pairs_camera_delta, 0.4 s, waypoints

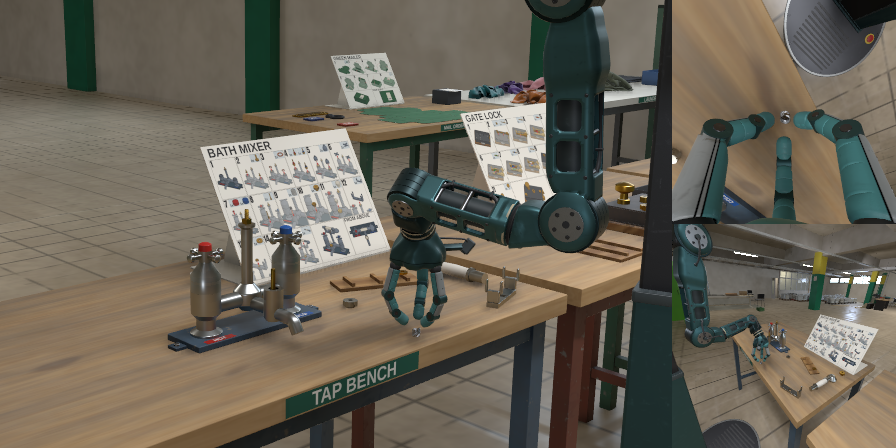R 138 159 1757, -1 97 23, -27 22 -94, 26, tips 0 -21 152, 19 11 152, -18 11 152. Base. Camera 1465, 1 -97 -24

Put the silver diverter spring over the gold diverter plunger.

position x=+1 y=+19 z=+3 grip=+1 thumb thumb_x=+0 thumb_y=+0 thumb_z=+0 index index_x=+0 index_y=+0 index_z=+0 middle middle_x=+0 middle_y=+0 middle_z=+0 | base forward=+0 left=+0 turn_left=+0.0
